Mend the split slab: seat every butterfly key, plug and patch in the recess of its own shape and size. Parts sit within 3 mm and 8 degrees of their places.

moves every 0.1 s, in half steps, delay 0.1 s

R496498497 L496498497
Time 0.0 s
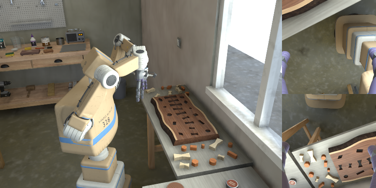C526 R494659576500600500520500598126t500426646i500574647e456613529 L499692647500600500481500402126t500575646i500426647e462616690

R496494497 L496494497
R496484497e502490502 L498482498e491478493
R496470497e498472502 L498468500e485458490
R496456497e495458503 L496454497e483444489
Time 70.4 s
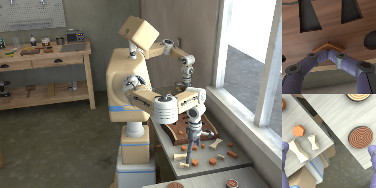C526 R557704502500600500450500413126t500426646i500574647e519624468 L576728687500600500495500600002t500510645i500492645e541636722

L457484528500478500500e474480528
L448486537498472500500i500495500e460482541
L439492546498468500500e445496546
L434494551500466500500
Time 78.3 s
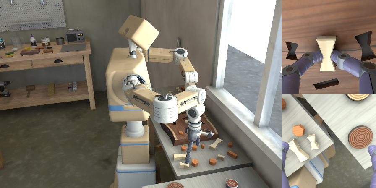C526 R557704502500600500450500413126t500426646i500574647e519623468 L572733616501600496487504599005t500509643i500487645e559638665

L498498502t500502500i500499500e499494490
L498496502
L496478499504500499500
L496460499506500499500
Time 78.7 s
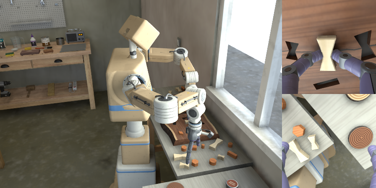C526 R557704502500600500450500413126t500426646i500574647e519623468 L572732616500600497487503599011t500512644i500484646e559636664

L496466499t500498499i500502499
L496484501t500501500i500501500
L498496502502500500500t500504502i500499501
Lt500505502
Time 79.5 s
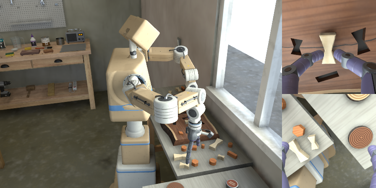C526 R557704502500600500450500413126t500426646i500574647e519623468 L572727615500600500492500600013t500514646i500485647e559633661

L496498501500606500500t500495500i500506500
L497496504500610500500t500495500e498472490
L497496504500612500500t500495500i500505500
L498498502500610500500t500495500i500506500
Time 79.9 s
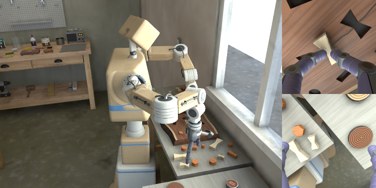C526 R557704502500600500450500413126t500426646i500574647e519622468 L572727616500600500560500580001t500509646i500491647e558628660

L498498502500612500500t500498499i500504498e493474481
L498500502498604500500t500494497i500510496
L495512503498566500500t500494497e500510498
L495526505500528500500t500496499i500506498
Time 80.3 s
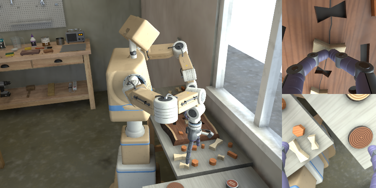C526 R557704502500600500450500413126t500426646i500574647e519623468 L572728615500600500598500518000t500506646i500494646e557625658

L495530505
L493536505t500493498i500510496
L493532505t500489495i500516493
hold
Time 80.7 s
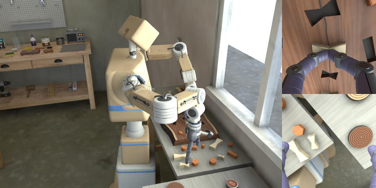C526 R556704502500600500450500413126t500426646i500574647e519623468 L572729616501600500599499512000t500505645i500493645e558626658

L493528505
hold
L493524505i500516494
L493504505t500497499i500509497
L493482509t500509501i500494500
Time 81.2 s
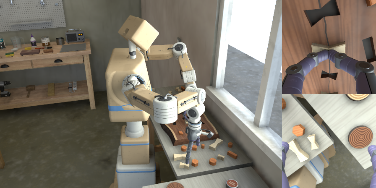C526 R557704502500600500450500413126t500426646i500574647e520623468 L572729616501600500599499512000t500505645i500494645e558626658

L490476525t500517501i500484501
L488476543500500500500t500516501i500484501
L484484566500504500500
L483486588500506500500
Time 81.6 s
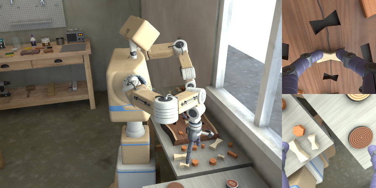C526 R557704502500600500450500413126t500426646i500574647e519623468 L570726624500600500599500511026t500522646i500479646e558622666

L483492601
L482496607500504500500i500499500
L480498608500506502500
L480498608500506500500e481504602
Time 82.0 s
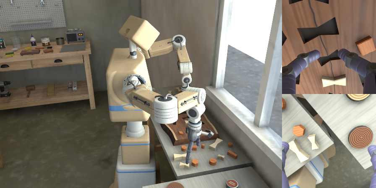C526 R557704502500600500450500413126t500426646i500574647e519623468 L567725644500600500600500507029t500523646i500478647e557620686

L480498608500506500500e472514607
L480500608502506500500e463528612
L480500608502506500500e455528602
L482498609502506500500e445518599
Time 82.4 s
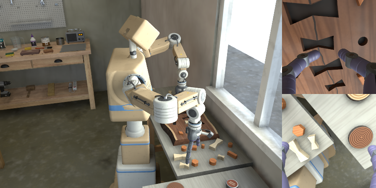C526 R557704502500600500450500413126t500426646i500574647e519623468 L563725666500600500600500503029t500523646i500477647e549624709

L482498609500506500500e436518594
L480498608e429518586
L480498608502504500500e426514578
L480500608502506500500e423522567
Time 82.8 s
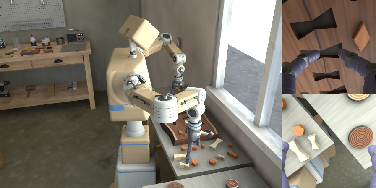C526 R557704502500600500450500413126t500426646i500574647e519623468 L559725689500600499600500499029t500523646i500477647e534627727

L482498609502506500500
L480498608500506500500
L480498606500506500500
L480498606502506500500
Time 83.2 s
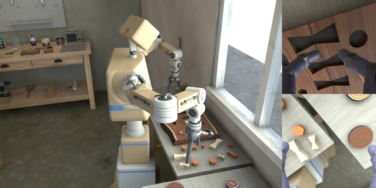C526 R557704502500600500450500413126t500426646i500574647e519623468 L556725708500600499600500496029t500523646i500477647e521630737

L482500611502506500500
L483504603502506498500
L483518588502506498500
L486532569502506500500
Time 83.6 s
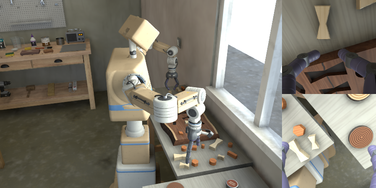C526 R557704503500600500450500413126t500426646i500574647e519623468 L552727731500600499600500491029t500523646i500477647e506633743

L492536541502506500500
L497530522
L497518510e504512499
hold
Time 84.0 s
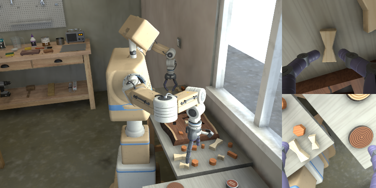C526 R557704503500600500450500413126t500426646i500574647e519623468 L552734738500600500599500488029t500523646i500477647e506636743

hold
hold
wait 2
L499498496
hold
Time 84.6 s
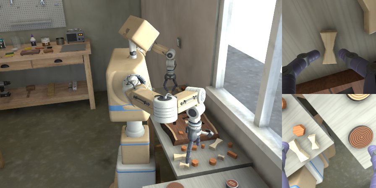C526 R557704503500600500450500413126t500426646i500574647e519623468 L552734738500600500599500489029t500523646i500477647e506636743

L499496496
hold
hold
hold
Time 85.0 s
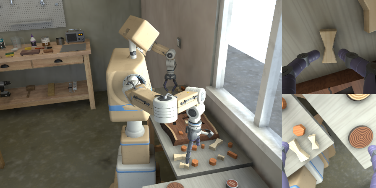C526 R557704503500600500450500413126t500426646i500574647e519623468 L552734737500600500599500489029t500523646i500477647e506636743

L500514500t500495500i500505500
L500528500
L498530500t500495500i500505500
L498520500t500495500i500505500
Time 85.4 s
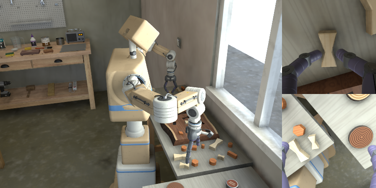C526 R557704503500600500450500413126t500426646i500574647e519623468 L552738738500600500599500489020t500518646i500482647e508637742

L498508500t500495500i500505500
Lt500495500i500505500
Lt500495500i500505500
Lt500493497i500510496
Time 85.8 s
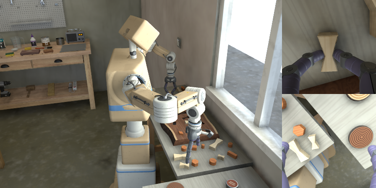C526 R557704503500600500450500413126t500426646i500574647e519623468 L552740738500600500599500489012t500514647i500485647e508638742

Lt500479488i500531482
L498494498t500467478i500546464
L498478498500502500500t500464475i500549459
L498458498500506500500i500549459
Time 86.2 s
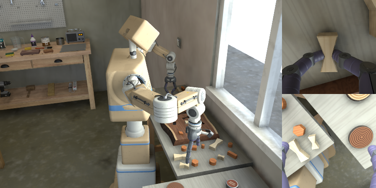C526 R557704503500600500450500413126t500426646i500574647e519623468 L552739737500600500599500489007t500511645i500487646e508638742

L497444493500516500500t500466476
L498438488500528500500
L500442474500536500500
L502454460500538500500
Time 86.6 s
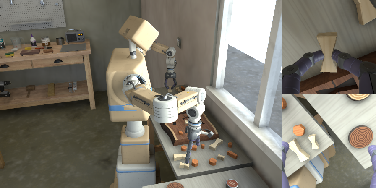C526 R557704503500600500450500413126t500426646i500574647e519623468 L552727735501600500596499472007t500510644i500487646e504635743

L502468444500540500500
L504480432500540502500
L501490423500538502500
L504494418500538500500
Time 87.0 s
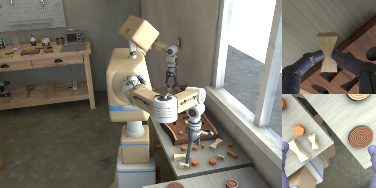C526 R557704502500600500450500413126t500426646i500574647e519623468 L553723722500600500584500446007t500510644i500487646e508633742

L504496416500540500500
L502498417498538500500
L502498415498538502500
L504498416498538500500e564490465
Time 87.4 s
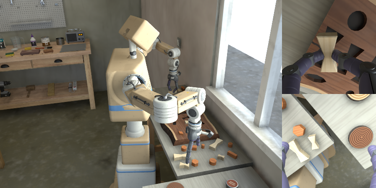C526 R557704502500600500450500413126t500426646i500574647e519623468 L554723705500600500566500425007t500510644i500487646e519632738

L504498416500538500500e569488460
L502498415500540500500e567492457
L502498415498540500500e564494453
L504496416498538500500
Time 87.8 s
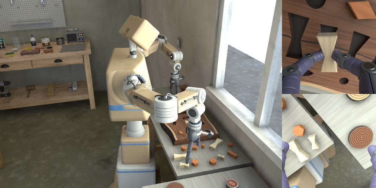C526 R557704502500600500450500413126t500426646i500574647e519623468 L555723690500600501546501411007t500510644i500487646e529630732

L504496418498538500500
L504498420500538500500
L502502430500536500500
L501502441500530500500
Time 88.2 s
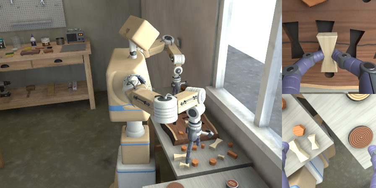C526 R557704502500600500450500413126t500426646i500574647e519623468 L556723671500600501518501402007t500510644i500487646e544630717

L500502458498522500500
L500500470498514500500
L500500486498508500500
Lt500467477i500550458
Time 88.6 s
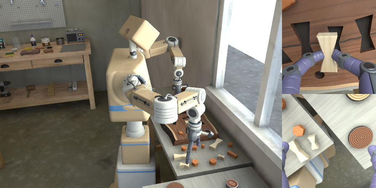C526 R557704502500600500450500413126t500426646i500574647e519623468 L557724664500600500506500400007t500510644i500487646e549630711

L498498502
hold
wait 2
L497498504
L497498506
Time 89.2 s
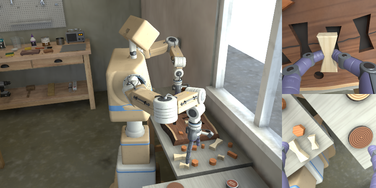C526 R557704502500600500450500413126t500426646i500574647e519623468 L557724664500600500505500400007t500510644i500487646e548630711

hold
hold
hold
L501502490505500497500
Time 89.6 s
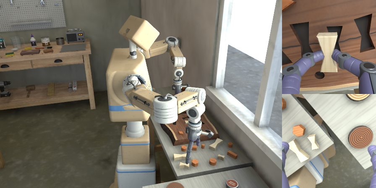C526 R557704502500600500450500413126t500426646i500574647e519623468 L557724665500600500505500400007t500510644i500487646e548630712

L505508481509498493500
L503514480507500493500
L502516488505500495500
L498518498
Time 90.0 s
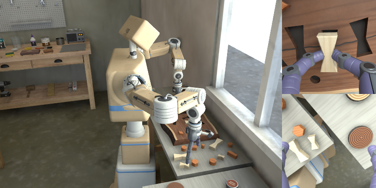C526 R557704502500600500450500413126t500426646i500574647e519623468 L558727661504600505506504400007t500510644i500487646e552632705

L498520502
L498518502
L498516502
L495520503
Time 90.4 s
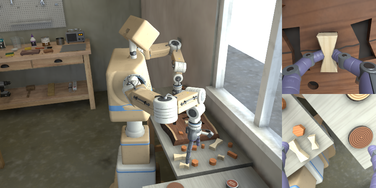C526 R557704502500600500450500413126t500426646i500574647e519623468 L558731661504600505506505400007t500510644i500487646e553635704

L493526505
L495524505t500468479
L495520505t500467477i500549460
hold
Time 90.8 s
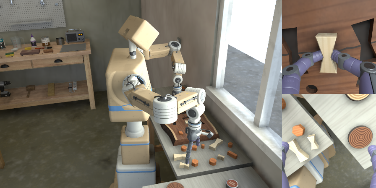C526 R556704502500600500450500413126t500426646i500574647e519623468 L558732661505600505506504400006t500509643i500486645e552637704

hold
L497508504t500475485i500541473
L497500504t500491496i500517494
L498498502t500501500i500500501
L498496502498500502500t500502500i500499500
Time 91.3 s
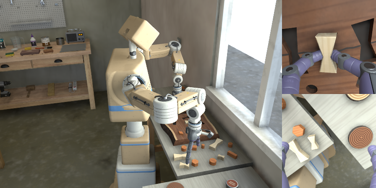C526 R557704502500600500450500413126t500426646i500574647e519623468 L558732661504600505506504400008t500510643i500486646e553636704

L497478504495500505500
L497460506491500507500
L497466504493500505500
L498484502495500503500t500501501i500499500
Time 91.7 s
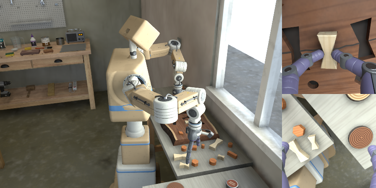C526 R557704502500600500450500413126t500426646i500574647e519623468 L558727662501600501506501400011t500512643i500484646e550633708

Lt500503502
Lt500504502
L498498502500492500500t500499502i500504501e502492498
L498498502500456500500t500497501i500504500
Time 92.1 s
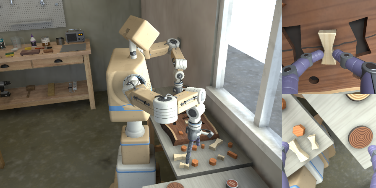C526 R557704502500600500450500413126t500426646i500574647e519623468 L558727662500600500506500400015t500515645i500483646e550633708

L498498502500416500500i500505500
L496500501500394500500t500495500i500506500
L498498502500390500500t500495500
Re504500503 L498498502500390500500t500495500i500505500e503492494
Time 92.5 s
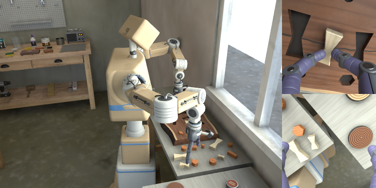C526 R557704502500600500450500413126t500426646i500574647e519623468 L558727662500600500560500420004t500510646i500489647e550634709

L498498502500390500500t500496500i500506500
Re504498503 L498498502500388500500t500497499i500505498e503494496
L498500502500394500500t500493497i500510495
L495514503500432500500i500510495
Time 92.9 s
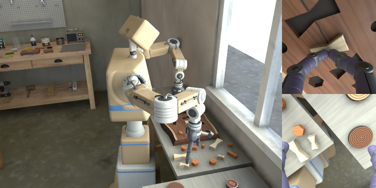C526 R557704502500600500450500413126t500426646i500574647e519622468 L558727662500600500599500485000t500506646i500493647e550633708

L495530503500472500500t500496499i500506498
L493534503t500497499
L493538507t500494498i500512496
L491532507t500489495i500516493
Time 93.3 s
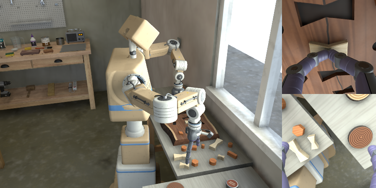C526 R556704502500600500450500413126t500426646i500574647e519622468 L558729661501600500600499506000t500505645i500493646e550635708

Li500517493
hold
hold
L491504507t500490496i500516493
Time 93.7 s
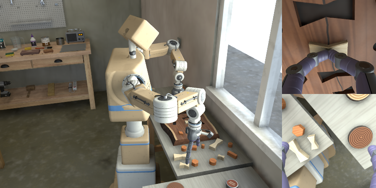C526 R557704502500600500450500413126t500426646i500574647e520622468 L558730661501600500600499506000t500505644i500494645e550636708

L492482511t500496498i500509496
L496476524500500502500t500506500i500496499
L502476541500498500500t500514501i500488501
L506484568500496500500t500513501i500487501
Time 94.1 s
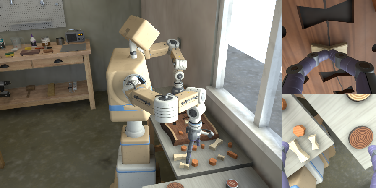C526 R557704502500600500450500413126t500426646i500574647e519623468 L558727665500600500600500506000t500508645i500493645e548633712

L511488589500494500500
L513492603500492500500e441490568
L514496609500492500500e441488560
L514498609500492500500e442494552
